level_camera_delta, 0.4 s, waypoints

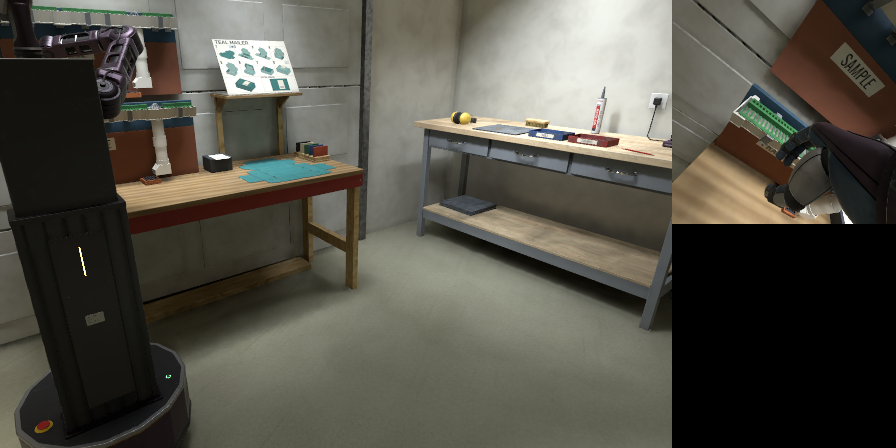R -1043 145 1685, -5 100 4, -49 -6 87, 30, tips 13 18 104, 20 61 105, 5 61 105, -8 34 55, -18 33 50. Base. Camera 1301, 0 36 93, 100 -1 0

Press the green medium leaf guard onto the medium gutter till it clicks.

done
